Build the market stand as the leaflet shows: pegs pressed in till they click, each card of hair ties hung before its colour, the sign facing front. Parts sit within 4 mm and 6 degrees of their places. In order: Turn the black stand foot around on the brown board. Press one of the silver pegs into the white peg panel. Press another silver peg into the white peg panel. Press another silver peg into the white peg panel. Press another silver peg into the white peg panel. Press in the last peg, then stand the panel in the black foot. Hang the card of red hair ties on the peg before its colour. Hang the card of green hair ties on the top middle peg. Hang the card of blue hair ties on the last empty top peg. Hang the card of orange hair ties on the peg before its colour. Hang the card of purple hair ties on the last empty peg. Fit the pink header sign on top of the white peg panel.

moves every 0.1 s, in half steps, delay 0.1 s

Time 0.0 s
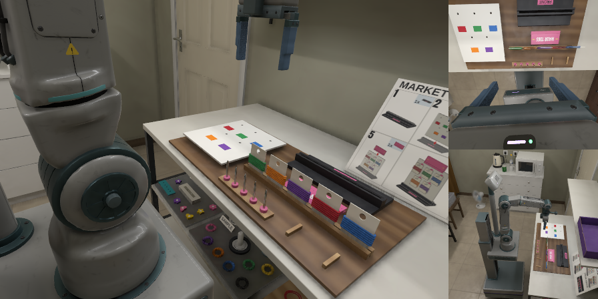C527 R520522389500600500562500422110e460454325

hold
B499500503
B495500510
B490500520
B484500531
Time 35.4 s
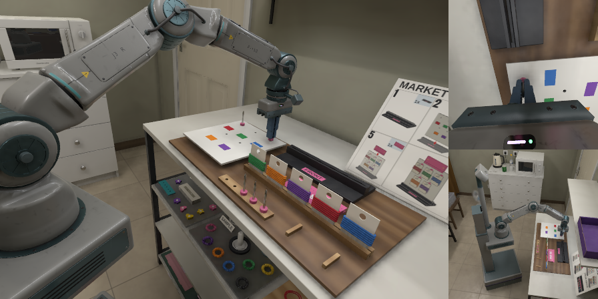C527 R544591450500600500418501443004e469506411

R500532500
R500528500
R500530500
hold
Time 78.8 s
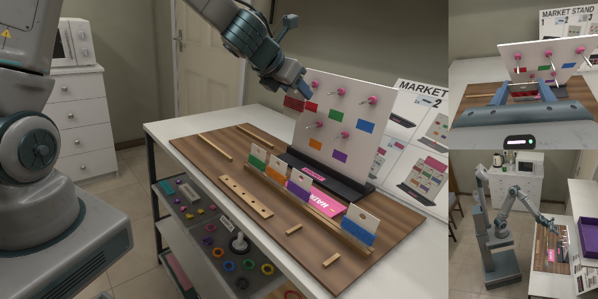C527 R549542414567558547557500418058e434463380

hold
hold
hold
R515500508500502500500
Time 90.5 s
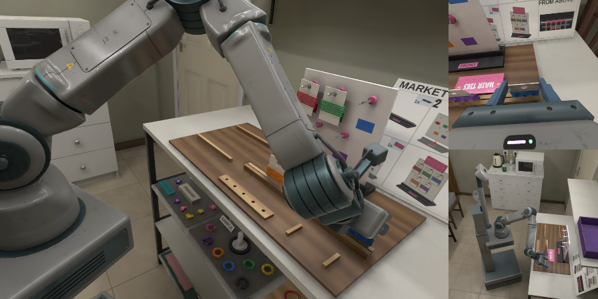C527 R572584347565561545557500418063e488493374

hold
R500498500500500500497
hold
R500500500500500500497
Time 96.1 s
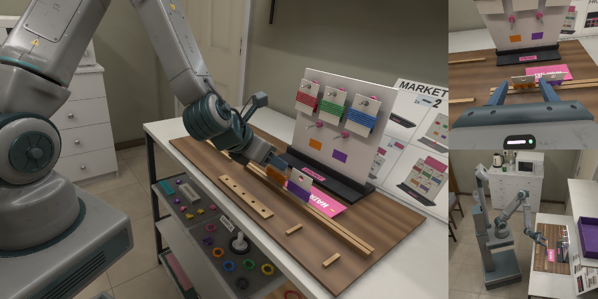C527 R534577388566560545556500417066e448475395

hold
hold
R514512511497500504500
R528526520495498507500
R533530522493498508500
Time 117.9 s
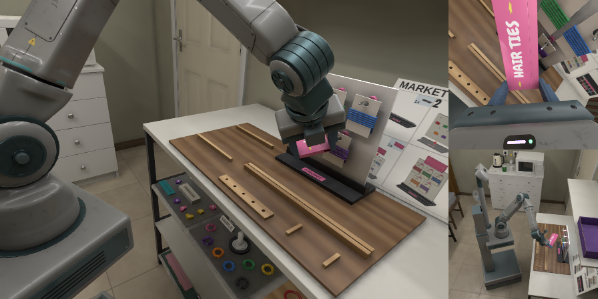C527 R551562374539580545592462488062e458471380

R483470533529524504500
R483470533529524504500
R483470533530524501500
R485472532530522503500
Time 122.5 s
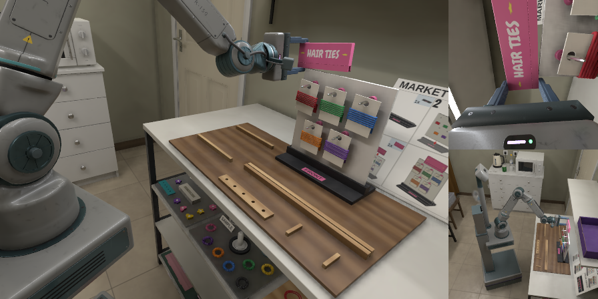C527 R556523439582500557506599492062e442467386

R500510500
R500508500504500503500
R502504499506500504500e500504504
R501502497507500505500e501502502
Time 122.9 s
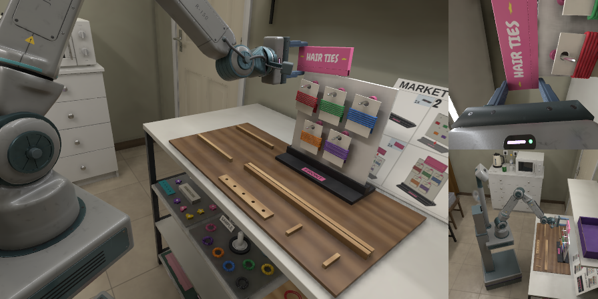C527 R556526440582500557505600493062e443468387

R502500499510500506500
R502500499510500506500
R502506499
R500508500
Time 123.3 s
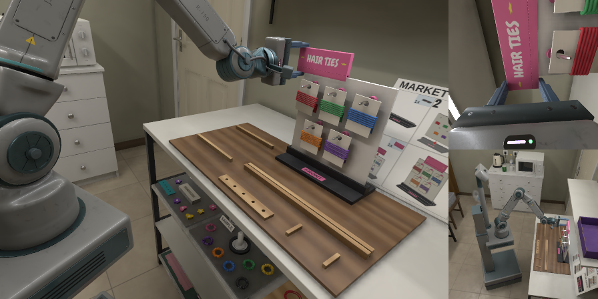C527 R556526439582500557501600499062e443469387

hold
R500500500500500500500
hold
hold
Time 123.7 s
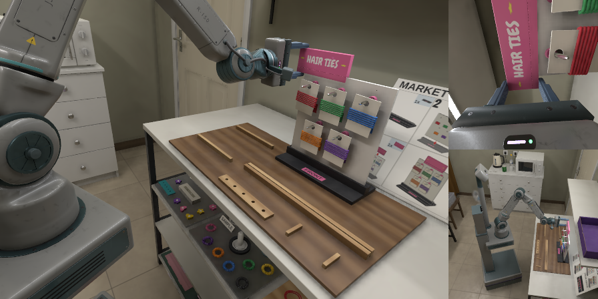C527 R556526439582499557501600500062e444469387

hold
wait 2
R500500500498500501514
R500502500499500503500
hold
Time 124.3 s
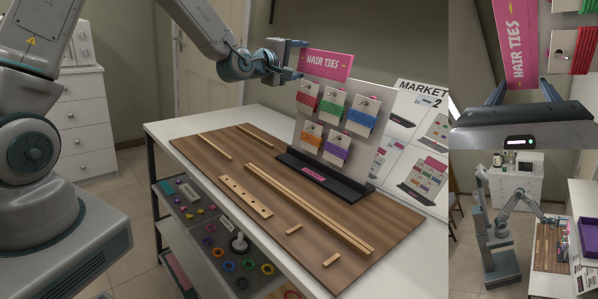C527 R556526439582500557500600499076e444469387

hold
hold
R495498507
R486498521
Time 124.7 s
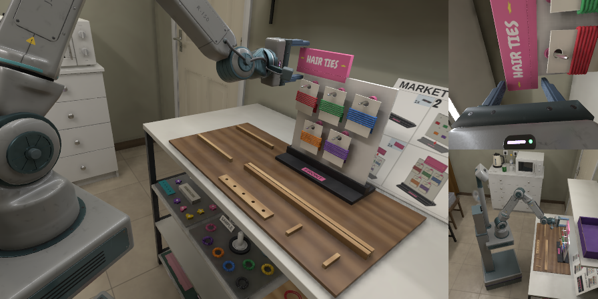C527 R556526440582500557500600500076e443468387

R478498529
R481496525
R488484517
R496468506
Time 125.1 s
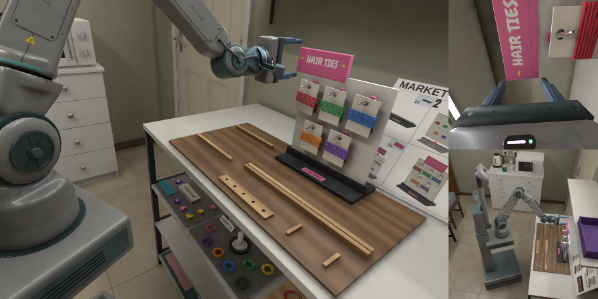C527 R553526444582500557500600500076e441468388

R501462497
R506466490
R514478479
R524492468
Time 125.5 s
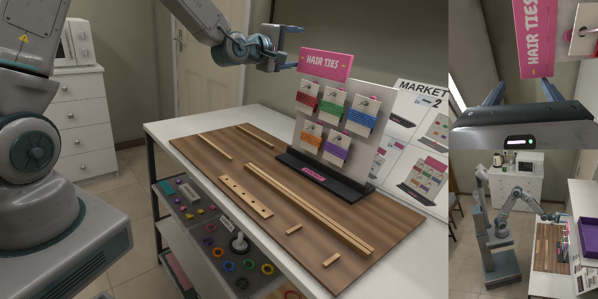C527 R553518444582500557500600500076e439466384

R530498461
R530500461
R529500459
R529500459e516504496
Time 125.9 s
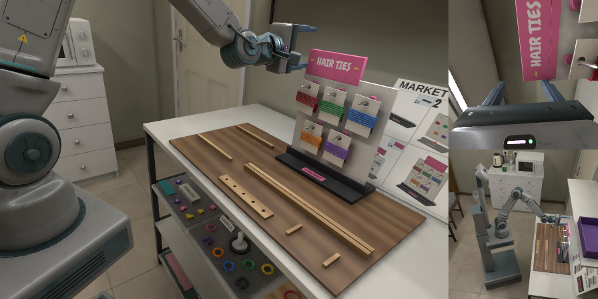C527 R559518435582500557500600500076e443465381

R526500467
R516500479
R509500487
R505500491
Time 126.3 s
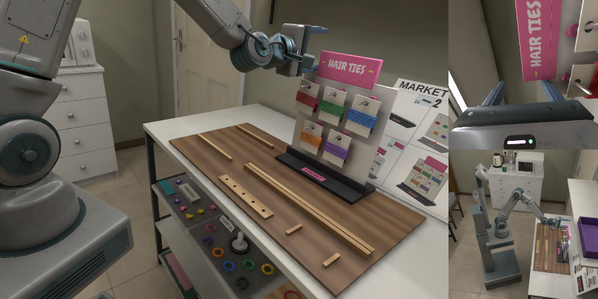C527 R564518429582500558500600500076e445466380

R493500490
R476500483
R479498470
R502498459
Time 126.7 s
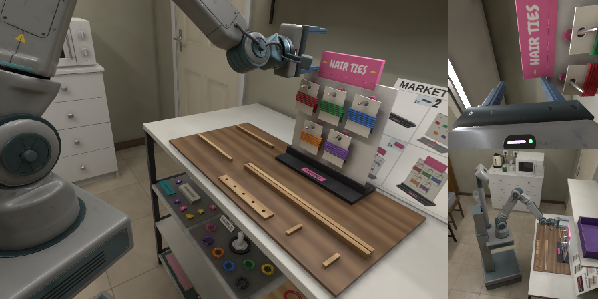C527 R561518426582500557500600500076e444464378

R523500466
R526498485
R521498501
R514498506
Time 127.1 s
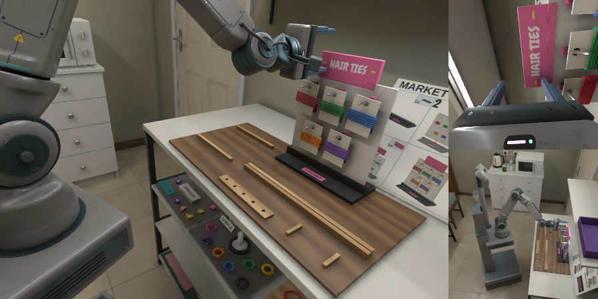C527 R565518421582501558500600500076e446464376

R512498507
R511498508
R511498508
R511498508
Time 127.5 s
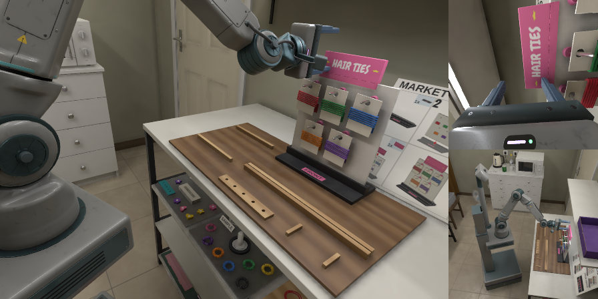C527 R567517422582501557500600500076e448465377

R507500505
R504500503
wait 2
R504500503
R504500504
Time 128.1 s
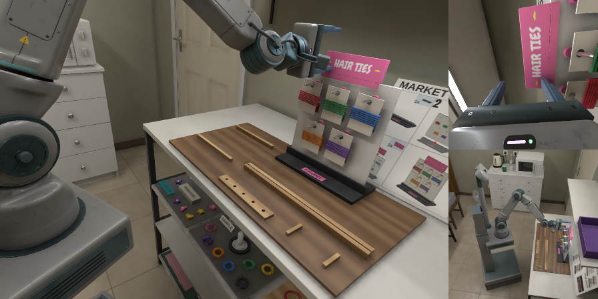C527 R569517423582501557500600500076e449466378

R504500504
R504500503
hold
hold
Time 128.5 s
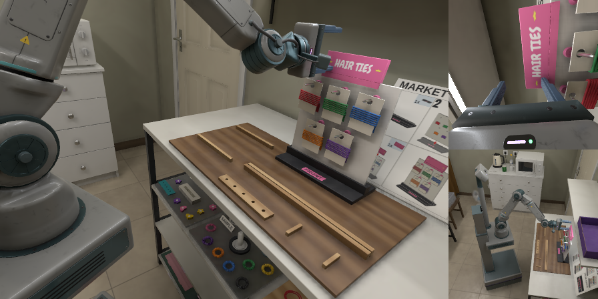C527 R569517424582501557499600499076e449466378

R496500497
R493500495
R490500494
R491500495
R492500493
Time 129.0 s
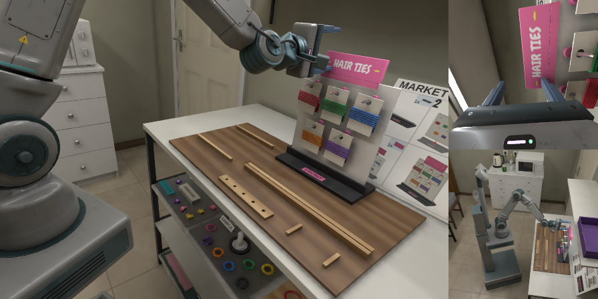C527 R568517423582501557499600499076e448466377

R492500493
R493500495
R494498496
R494500496
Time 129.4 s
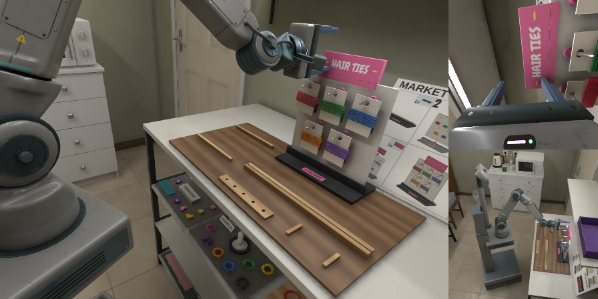C527 R566517421582501557500600500076e447465376

R493500495
R489500492
R483500488
R462502490e477488489
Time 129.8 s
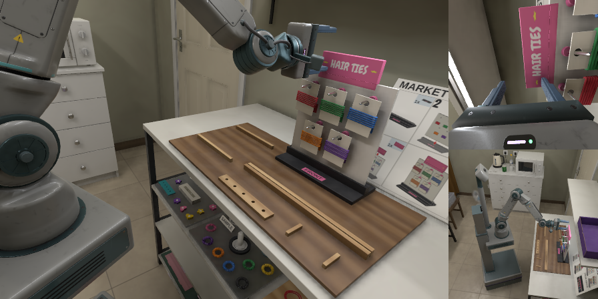C527 R564517420582501557500600500076e446464375

R439504494
R419504498
R412506494
R422506496
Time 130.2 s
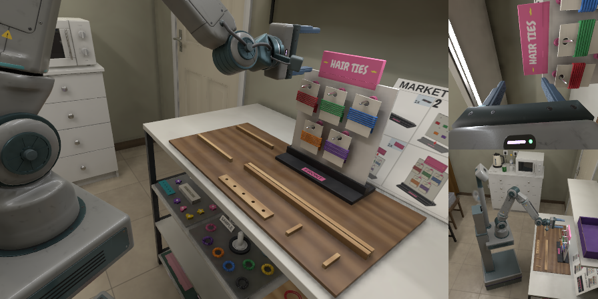C527 R552518419582500557500600500076e439460370

R443504497
R470502499
hold
hold
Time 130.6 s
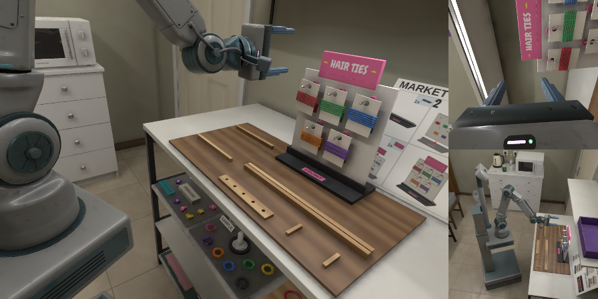C527 R540518418582500557500600500076e432457362

hold
R500500500
hold
hold
